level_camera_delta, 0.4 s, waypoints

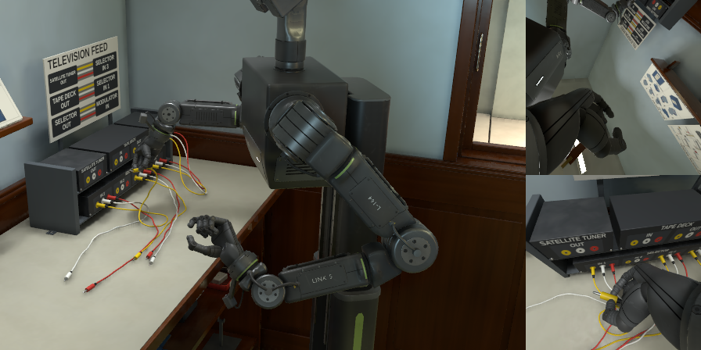R -342 734 1909, -15 78 -60, -58 42 69, 2, tips 15 28 90, 16 47 92, 5 38 54, -9 36 49, -18 34 44. L -132 601 1252, -89 -41 -22, 2 43 -90, 11, tips 14 -23 91, 14 -56 92, 6 -37 63, -8 -34 56, -18 -33 50. Base. Camera 892, 1 36 93, 100 -3 0

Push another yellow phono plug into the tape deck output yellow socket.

R521483602485555488499t501505498i501495498m500500500r500500500l500500500 L500500500t500501500i500500500m500500500r500500499l501500499 B500500500
